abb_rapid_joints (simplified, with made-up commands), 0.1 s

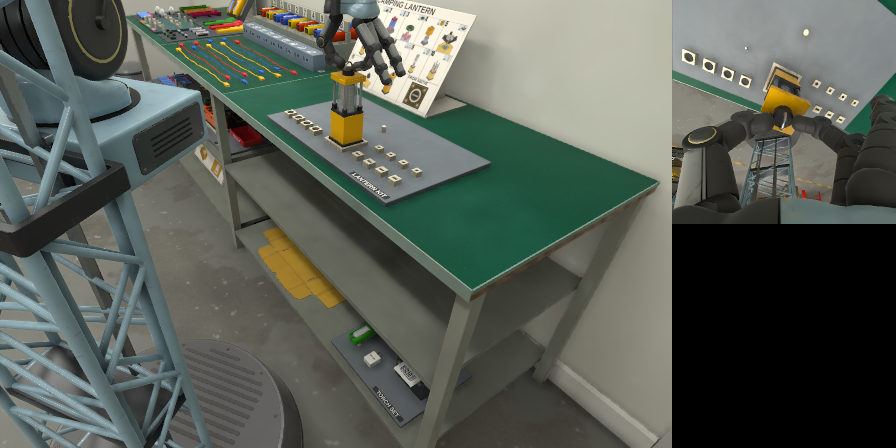R joints -11 31 -39 116 27 42 59, 599 -206 1000, -1 -2 -100, -22 -98 2, 21, tips 0 -24 158, 30 114 165, 0 20 160, -30 111 168. Torso joints 536. Camera -335 -523 1288, 75 27 -60, 36 -93 2
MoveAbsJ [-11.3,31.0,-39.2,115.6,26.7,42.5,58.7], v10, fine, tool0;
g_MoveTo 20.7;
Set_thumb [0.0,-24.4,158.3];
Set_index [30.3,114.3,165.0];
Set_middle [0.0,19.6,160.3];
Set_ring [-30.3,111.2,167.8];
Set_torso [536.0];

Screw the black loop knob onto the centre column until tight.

MoveAbsJ [-15.6,33.4,-45.2,115.3,31.7,44.8,79.5], v300, fine, tool0;
g_MoveTo 6.0;
Set_thumb [0.0,-7.4,149.2];
Set_index [30.3,106.3,170.0];
Set_middle [0.0,-7.4,144.4];
Set_ring [-30.3,104.2,171.8];
